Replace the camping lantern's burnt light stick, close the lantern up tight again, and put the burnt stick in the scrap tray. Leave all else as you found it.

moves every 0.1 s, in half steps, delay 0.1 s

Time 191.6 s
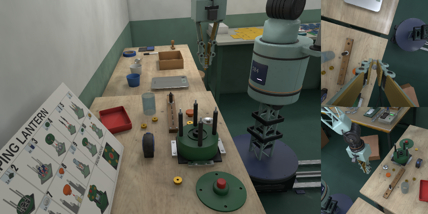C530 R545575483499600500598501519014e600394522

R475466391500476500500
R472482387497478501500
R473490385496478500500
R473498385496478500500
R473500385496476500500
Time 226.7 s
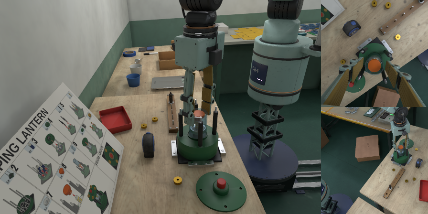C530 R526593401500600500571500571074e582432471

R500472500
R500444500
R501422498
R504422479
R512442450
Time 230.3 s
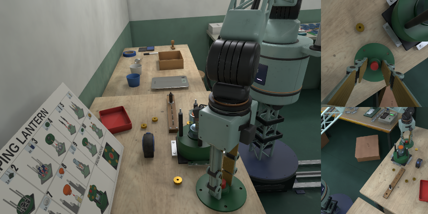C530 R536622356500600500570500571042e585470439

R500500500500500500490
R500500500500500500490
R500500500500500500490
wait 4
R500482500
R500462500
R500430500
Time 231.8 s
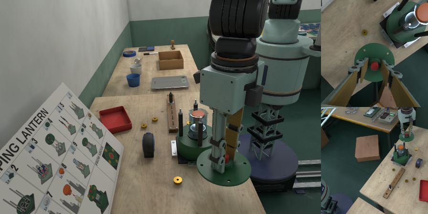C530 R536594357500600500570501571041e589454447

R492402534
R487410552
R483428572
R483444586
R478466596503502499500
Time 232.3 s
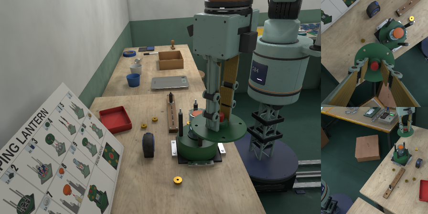C530 R533574369500600499570501571041e590440458

R477480603
R476494604
R479504602
R480520584
R484538562
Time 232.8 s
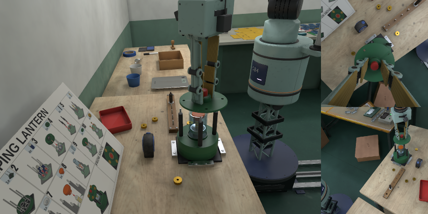C530 R527572396500600498571501571041e588424476

R492542534
R499536511
R502520501
hold
hold
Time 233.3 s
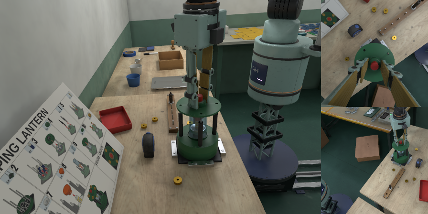C530 R526579401500600500571500571041e586426475

hold
hold
R498504499
R498508499
R498512499500498500500
R500512500
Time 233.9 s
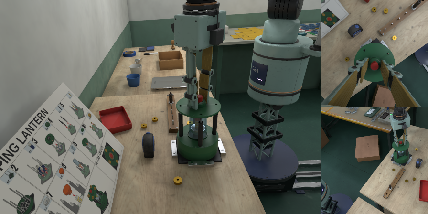C530 R526580400500600500571500571041e585427475

R500512500
R502512501
R502510501
R500510500
R500512500
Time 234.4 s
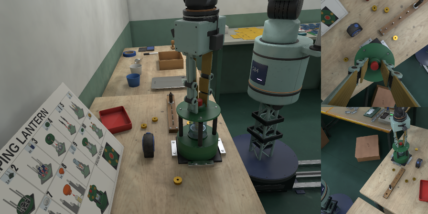C530 R526583400500600500570500571041e585428474

R500512500
hold
hold
R500502500500500500516
hold
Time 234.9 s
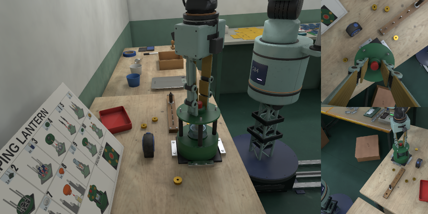C530 R526585400500600500570500571041e584429473

hold
hold
R500498500
R500482500
R500462500500498500500
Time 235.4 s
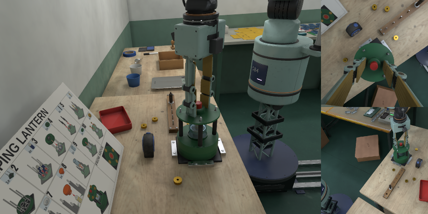C530 R526585401500600500570500571058e584429473

R495440504500488500500
R488434514500476500478
R469446538500456500500
R450466562500440500500
R438488578501432498500
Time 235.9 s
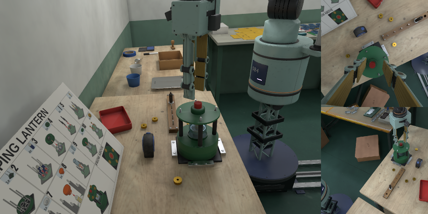C530 R522571406499600500552501585050e587422480

R436498582501430498500
R435506584501428498500
R435512584502428501500
R436520582502428501500
R439528579502430501500
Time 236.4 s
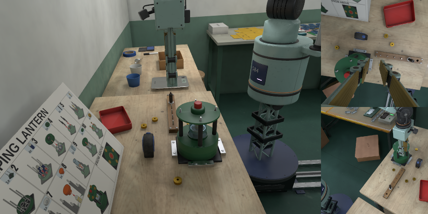C530 R505572426501600499491501600036e578420491

R438540576501428503500
R443556572501426503500
R453572561503426504500
R462588548503426504500
R475600532503424504500
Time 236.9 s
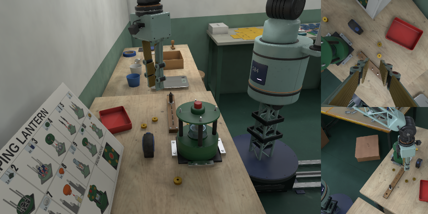C530 R491586444501600499432501574036e565425498

R486604518501424503500
R495606506501428503500
R499602502501432503500
R500584500501444503500
R501560498499458502500
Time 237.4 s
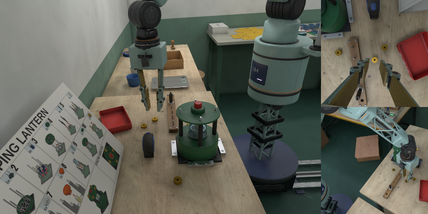C530 R488614448501600501401501514036e552441493

R501530498499478502500
R502512501499492502500
hold
R500498500
hold
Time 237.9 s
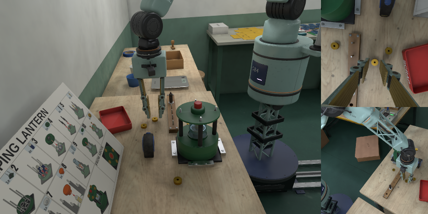C530 R488618448501600500400501504036e551443491

hold
R500508500500504500500
R500514500500508500500
R498520499500512500500
R498520499499512502500
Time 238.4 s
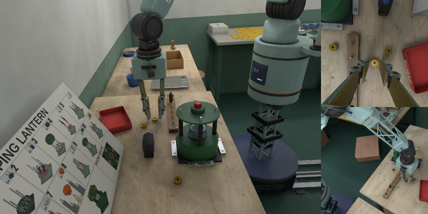C530 R488620448501600500400501508036e550444491

R500520500
R502518501
R500512500
hold
hold
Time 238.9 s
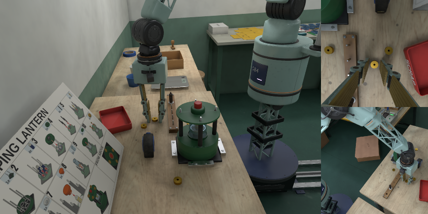C530 R488624448500600500401500512036e549447490

R500500500500500500486
hold
hold
hold
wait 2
R500482500500494500500
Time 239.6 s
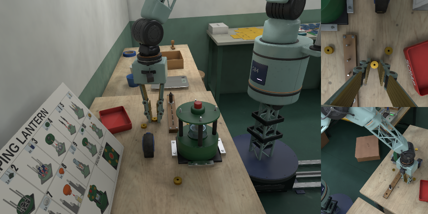C530 R488624448500600500401500512024e549447490

R500458500500486500500
R502428501500464500500
R500408500500440500500
R500396500501426498500
R503390499501422498500
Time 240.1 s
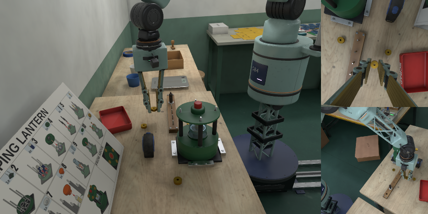C530 R488608448499600500402499481024e554439493

R509394491501422498500
R519396485501422498500
R534404473503422499500
R550416460503422499500
R565432448501422498500
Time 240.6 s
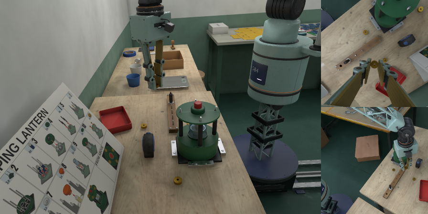C530 R495580443499600500443500418024e569422499

R573448441501422498500
R579464437501422498500
R582476432501422498500
R582488432501422498500
R582496432499422497500
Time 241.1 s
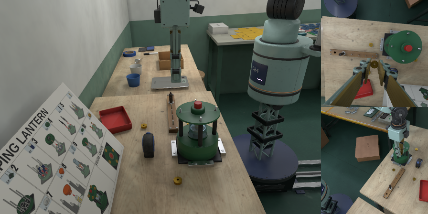C530 R515571427499600501510501401024e583416492

R577514438499426497500
R564530450499434497500
R538540470499448497500
R515540488499464497500
R503524499497482496500
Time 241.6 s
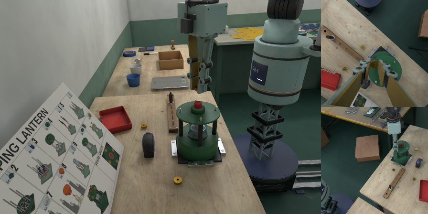C530 R528576416499600501557502418024e589417485

R500510500
hold
hold
hold
R496502498
R493506496
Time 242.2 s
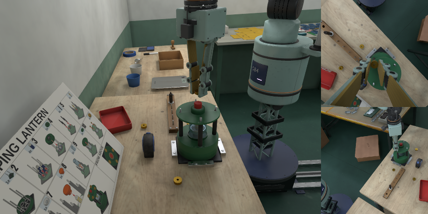C530 R528579416500600500561500421024e587419484

R492508494
R492508494
R492506494
R494508495499500502500
R496508498
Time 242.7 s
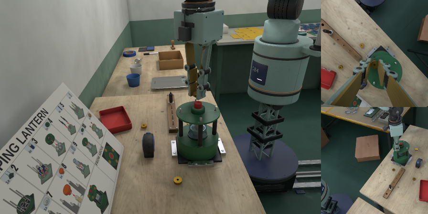C530 R526581414501600500561500421024e585421483

R500508500
R500510500
R500510500
R500510500
R498510499
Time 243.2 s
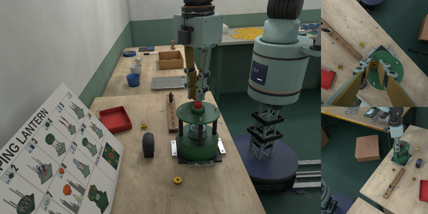C530 R526583414500600500561500421024e585421482

R498510499
R500508500
R500504500500500500497
hold
hold
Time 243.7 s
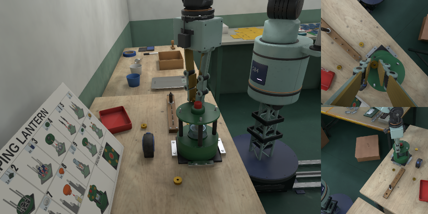C530 R526585414500600500561500421023e584422481

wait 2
R500502500500534500500
R500502500500568500500
R500502500500586500500
R500502500500588500500
R500502500500588500500
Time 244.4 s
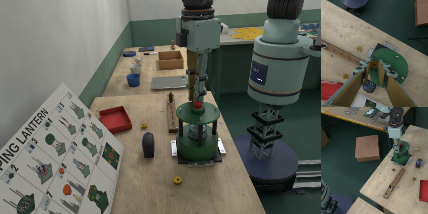C530 R526585414500600500520500402023e584422481

R500502500500586500500
R500502500500586500500
R500502500500586500500
R500502500500586500500
R502502501498586499500
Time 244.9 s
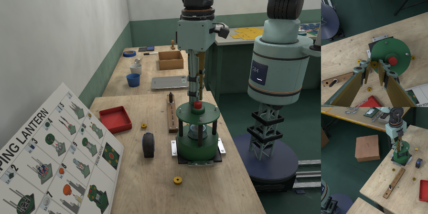C530 R526585414500600500452500412023e584423481

R502502501498586499500
R502502501500586500500
R500502500501586498500
R500502500501586498500
R500502500500586500500
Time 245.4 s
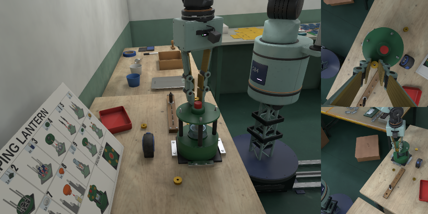C530 R526585414500600500402500478023e584423481

R502502501500586500500
R500502500500586500500
R500502500500586500500
R500502500500586500500
R500502500498586499500
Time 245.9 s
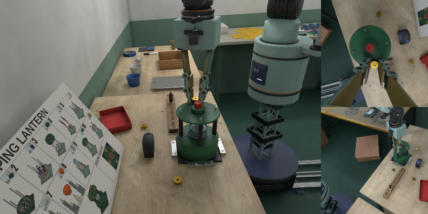C530 R526585414500600500415500553023e584423481

R500502500498586499500
R500502500500588500500
R500502500500586500500
R500502500500586500500
R500502500500586500500
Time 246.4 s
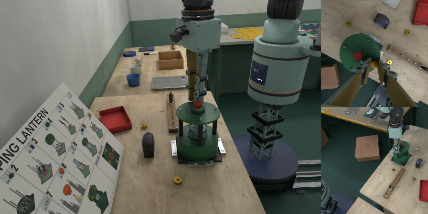C530 R526585414500600500476500597023e584422481

R500502500500586500500
R500502500498586499500
R500502500498586499500
R500502500498586499500
R501502498500586500500
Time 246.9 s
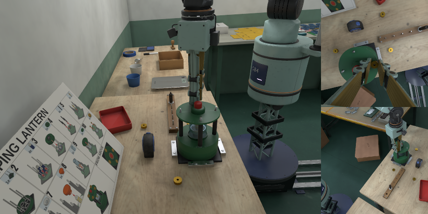C530 R526585414500600500551500586023e584422481

R500502500500586500500
R501502498500578500507
R500502500500548500500
R500502500500518500500
R500500500
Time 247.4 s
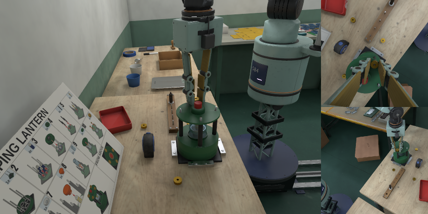C530 R526585414500600500591500542031e584423481

R500498500498492499500
R500500500498462499500
R500500500500432500500
R500500500500416500500
R501500498500414500500
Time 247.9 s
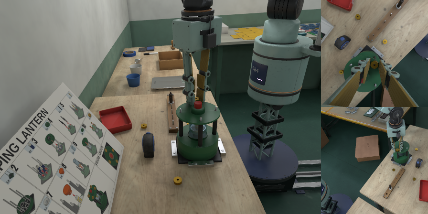C530 R526585414500600500573500568031e584423481

R499500502500414500500
R500500500500414500500
R500500500500416500500
R500498500500416500500
R500500500500416500500
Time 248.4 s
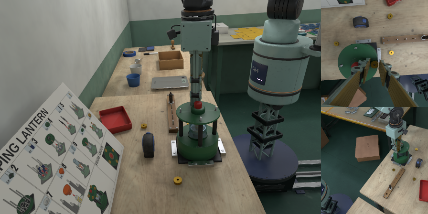C530 R526585414500600500505500600031e584423481

R500500500500414500500
R500500500500414500500
R500498500500414500500
R500498500500416500500
R500500500500416500500
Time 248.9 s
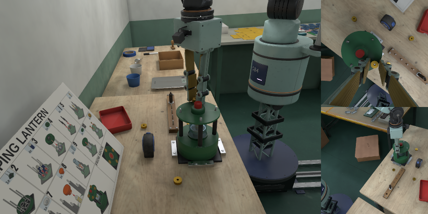C530 R526585414501600500434501575031e584423481

R500502500500416500500
R500500500499414502500
R500500500499414502500
R500498500500414500500
R498500499502416501500
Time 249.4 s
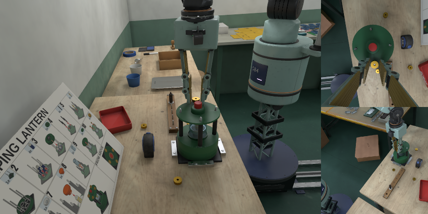C530 R526585414500600500401500516031e584422481

R498500499500416500500
R502500501500416500500
R500500500500416500500
R500500500500414500500
R500500500500414500500
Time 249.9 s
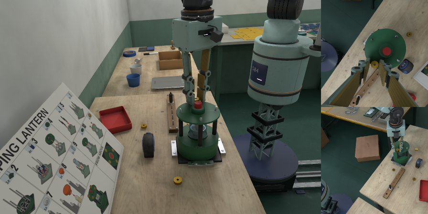C530 R526585414500600500422500438031e584423481

R500500500500416500500
R500500500500416500500
R500500500500414500500
R500500500500414500500
R500498500500416500500
